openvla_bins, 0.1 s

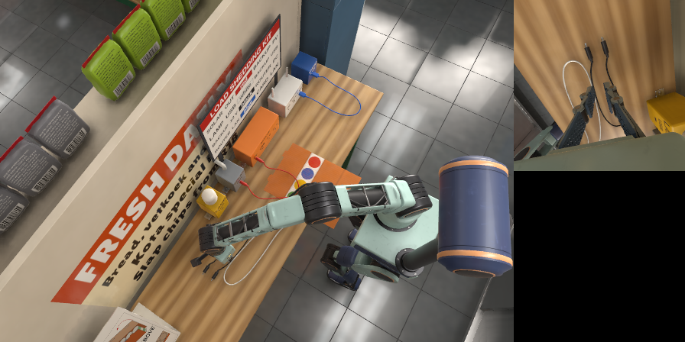R -114 297 1374, 7 36 93, -79 -55 27, 23. Base. Camera 1451, -7 -36 -93

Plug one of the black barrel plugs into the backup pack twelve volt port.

122 141 127 127 126 124 43 128 128 128
